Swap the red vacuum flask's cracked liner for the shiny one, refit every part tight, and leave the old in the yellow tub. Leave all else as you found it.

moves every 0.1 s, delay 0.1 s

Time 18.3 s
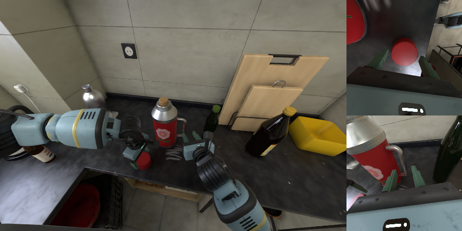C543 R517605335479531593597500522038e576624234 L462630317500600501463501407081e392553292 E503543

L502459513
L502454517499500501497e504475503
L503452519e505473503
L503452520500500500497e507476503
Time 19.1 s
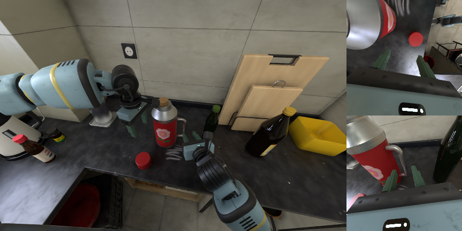C543 R517605335479531593597500522038e576624234 L464590332500600500462500407071e396535294 E503543

L503453520
L506455520500500501497
L515464519
L525475519501500500497
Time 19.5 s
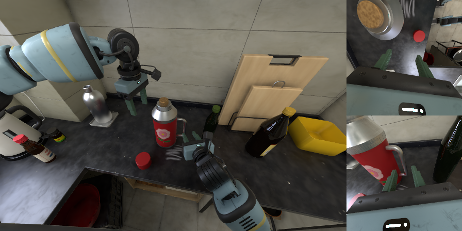C543 R517606335479531593597500522038e576624234 L468569341500600499462499407065e406524297 E503543

L536486520501500500500
L542495520
L540500517
L532501513
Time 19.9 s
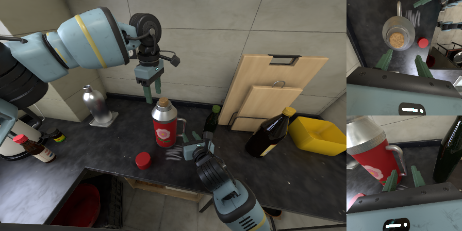C543 R517606335479531593597500522038e576624234 L483565348500600500462500407062e420522300 E503543

L517501507
hold
hold
L500500500
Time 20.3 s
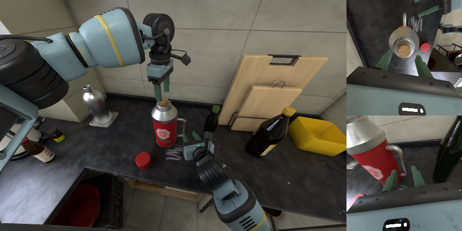C543 R517606335479531593597500522038e576624234 L489565351500600500462500407062e430523302 E503543

hold
hold
hold
hold
L500506500
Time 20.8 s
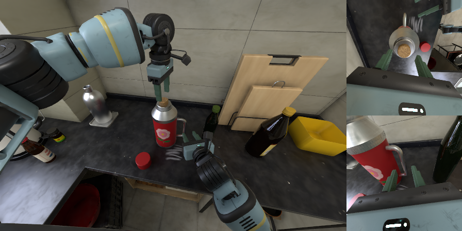C543 R517606335479531593597500522038e576624234 L489565351500600500462500407062e430523302 E503543

L501512500
L501516501
L500516501
L500514500
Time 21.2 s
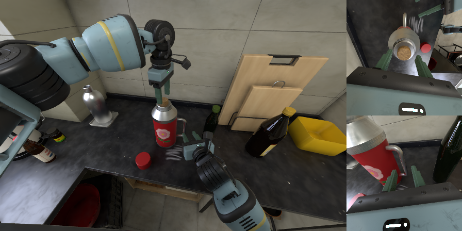C543 R517606335479531593597500522038e576624234 L489569351500600500462500407062e430525302 E503543

L500510500
L500506500
hold
hold
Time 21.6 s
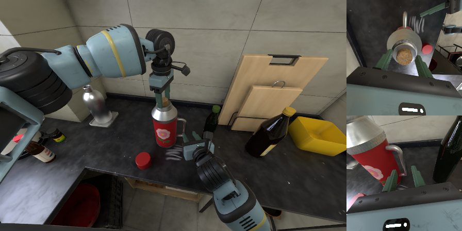C543 R517606335479531593597500522038e576624234 L489574351500600500462500407062e429527303 E503543

L500500500500500500460
L500500500500500500460
L500500500500500500460
L500500500500500500460
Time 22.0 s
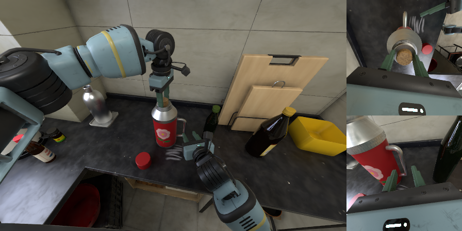C543 R517606335479531593597500522038e576624234 L489574351500600500462500407040e429527303 E503543

hold
hold
L500493500
L500485500
L497479498
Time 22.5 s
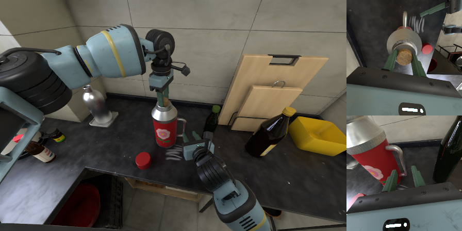C543 R517606335479531593597500522038e576624234 L489573351500600500462500407038e429527303 E503543

L491477495
L480477490e478485493
L470481485
L467493484
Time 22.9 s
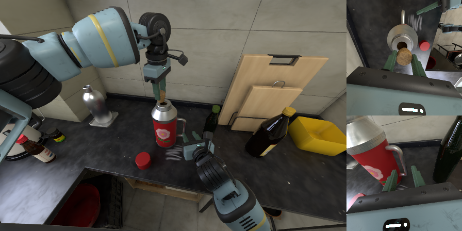C543 R517606335479531593597500522038e576624234 L485564349500600501462500407038e425522301 E503543

L469509484
L474527487
L478541489
L481548490
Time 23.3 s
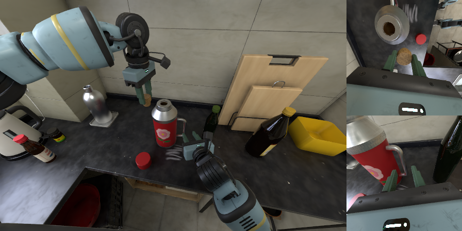C543 R517606335479531593597500522038e576624234 L471569342500600501462501407038e406526297 E503543

L482548490
L482548490e479520494
L482549491e480520493
L482549491e482521493
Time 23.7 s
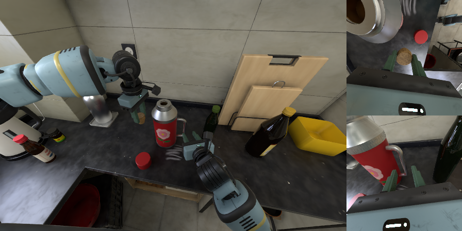C543 R517606335479531593597500522038e576624234 L464588338500600500462500407038e399533296 E503543

L481549490
L481548490
L482548491
L483547491
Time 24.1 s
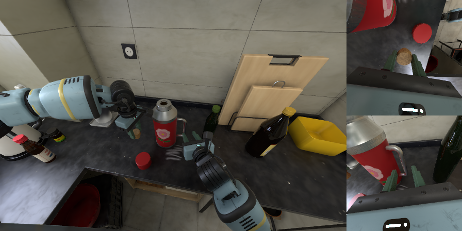C543 R517605335479531593597500522038e576624234 L455609334500600500462500407038e391542292 E503543

L484545492
L488538494
L492530496e498511498
L497521498e501506500
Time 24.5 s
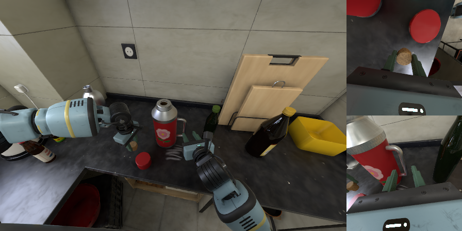C543 R517605335479531593597500522038e576624234 L449629331500600500462500407038e388552289 E503543

L499514499500500500515
L500507500
hold
hold
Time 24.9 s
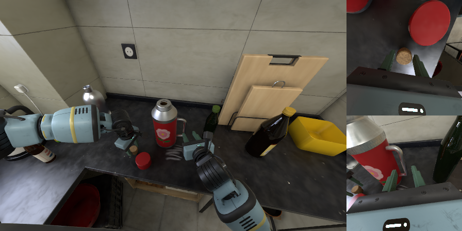C543 R517605335479531593597500522038e576624234 L448635330500600500463500407054e388554289 E503543

hold
hold
R500501502 L500492501
R500502504 L501484501500500500503
L505473502
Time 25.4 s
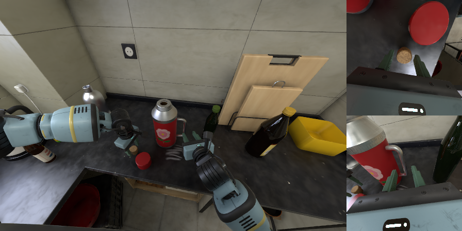C543 R517606335479531593597500522038e576624234 L448633331500600500463500407053e388553289 E503543

R500501501 L508464504
L513455507500500500503
L516451509500500500507
L518449510e512476508
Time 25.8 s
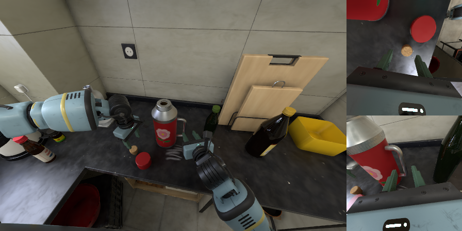C543 R517606336479531593597500522038e576624235 L452616333500600501462501407064e388547290 E503543

L518449509499500500503e514475508
L517449509e515475507
L518448510500500500504e519475508
L518449510e520475507
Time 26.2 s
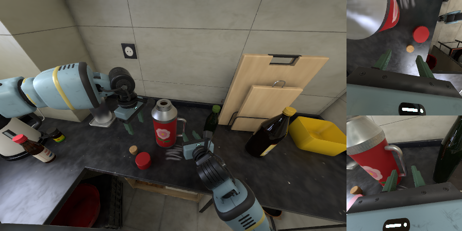C543 R517606336479531593597500522038e576624235 L461591337500600500463500407070e396534294 E503543

L519451510500500500504
L523457512
L528466515500500500503
L536479519
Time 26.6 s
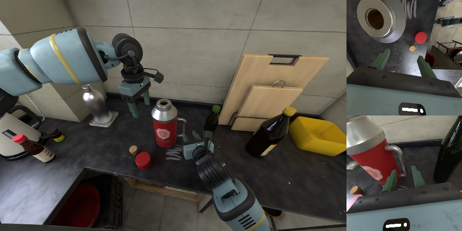C543 R517606336479531593597500522038e576624235 L469573341500600500462500407078e404526297 E503543

L542491521
L540498520
L532500517
L517501510
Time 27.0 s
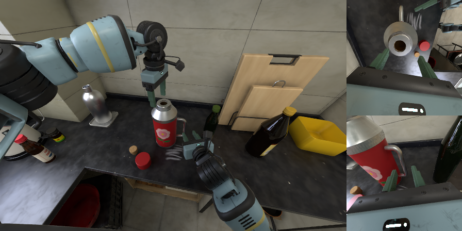C543 R517606336479531593598500522038e576624235 L486569349500600499462500407077e424524301 E503543

L505501503501500500503
hold
hold
hold
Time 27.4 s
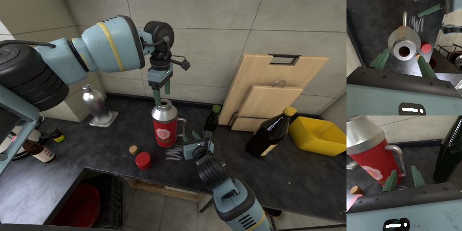C543 R517606336479531593597500522038e576624235 L489569351500600500462500407077e430524302 E503543

hold
hold
hold
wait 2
R498504507 L500505500
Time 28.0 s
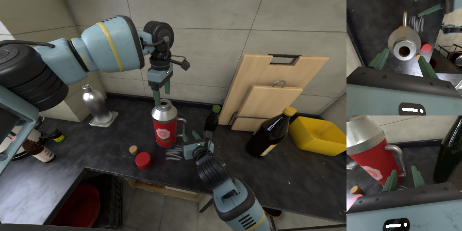C543 R517606336479531593597500522038e576624235 L489569351500600500462500407080e429524302 E503543

R495508514 L500510500
R492511519 L500514501
R491512521 L500514501
R493511521 L500513500
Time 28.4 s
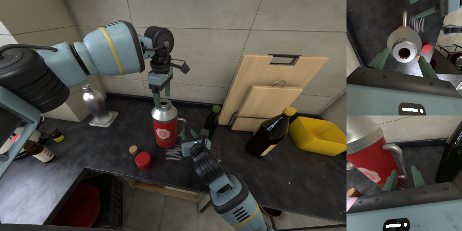C543 R515609342479531593598500522038e573623239 L489574351500600500462500407080e429527303 E503543

R494508519 L500510499
R495507518e491497510
R496506517e491497509 L501501500
R496505515
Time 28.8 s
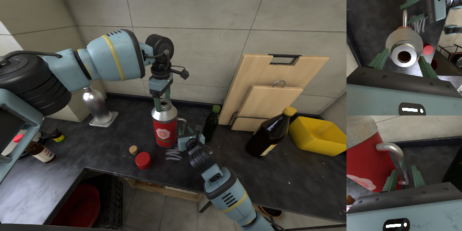C543 R512613350479531593598500522038e571622243 L489577351500600500463500407080e428528303 E503543

R498504512
R499502506
hold
hold
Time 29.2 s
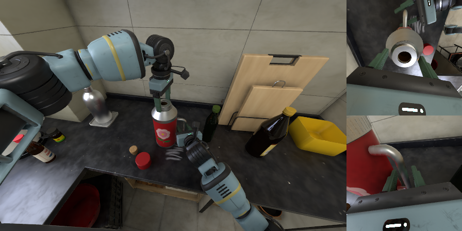C543 R511614355479531593598500522038e569621246 L489577351500600500462500407080e429528303 E503543

R500500500500500500462
hold
hold
hold
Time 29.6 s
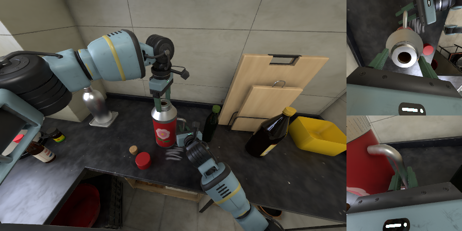C543 R511614355479531593598500522014e569621246 L489577351500600500462500407080e429528303 E503543

hold
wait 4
L498500500500500500492
L496500500500500500460
L497500500500500500460
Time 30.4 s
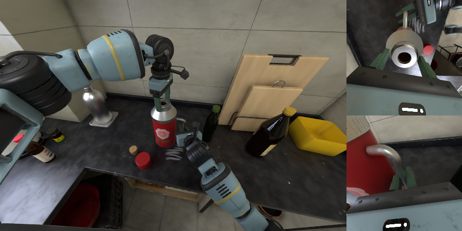C543 R511614355479531593598500522013e569621246 L489577351500600500463500407069e428528303 E503543

L499500500500500500460
L500500500500500500490
L500500500500499500490
L500500500500492500490
L500500500500485500500
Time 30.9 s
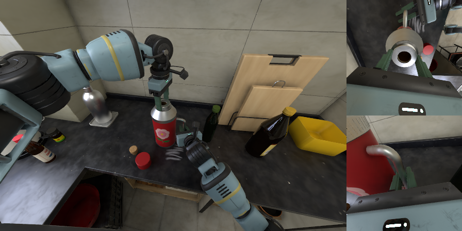C543 R512614355479531593597500522013e569621246 L488577351500600500465500406061e428528303 E503543

L499500501500478500500
L499500501500474500500
L499500501500470500500
L500500501500466500500e501496499
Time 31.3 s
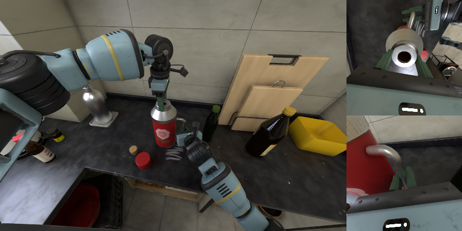C543 R511614355479531593597500522013e569621247 L488577351500600500498500400060e428528303 E503543

L500500501500459500500
L500500501500454500500
L500500501500451500500
L500500501500449499500
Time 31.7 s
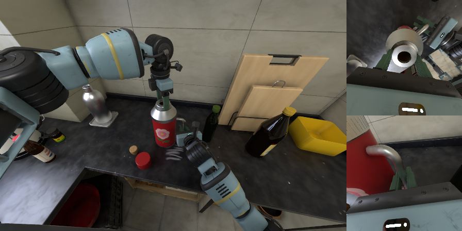C543 R511614355479531593598500522013e568621246 L488577351499600500559500420060e428526302 E503543

L500500501500449499500e500494499
L500500502500448499500
L500500502500448500500
L500500501501448500500
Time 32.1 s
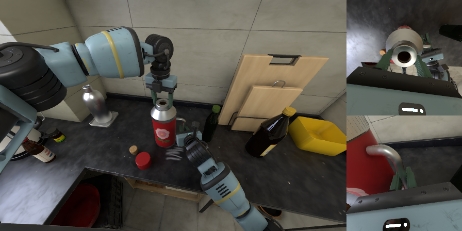C543 R511614355479531593598500522013e568621247 L488577351499600499597500474060e429524302 E503543

L499500501501448499500
L499500502501448499500
L499500502501448500500e502491498
L500500502501448500500
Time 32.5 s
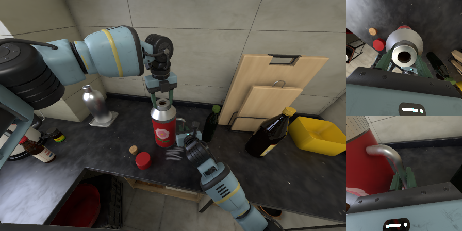C543 R511614355479531593598500522013e568621247 L488577351500600499588501548060e429523302 E503543

L499500502501448500500
L499500502501448500500
L499500502501447500500
L498500502501449500500
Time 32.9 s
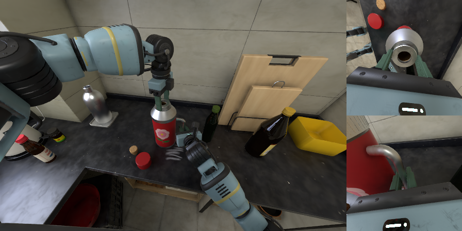C543 R511615355479531593598500522013e568621246 L489577351500600499529501596060e430520301 E503543

L498501501501458500500
L498501501501468500500
L499501501501482500500
hold
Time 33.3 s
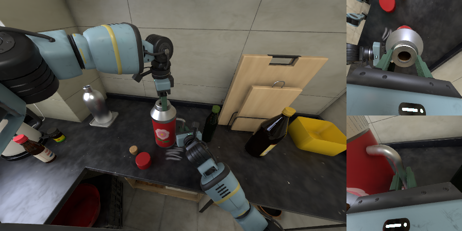C543 R511615355479531593598500522013e568621246 L488577351500600499473501596060e430518300 E503543

hold
hold
L498501501501499500514
hold
hold
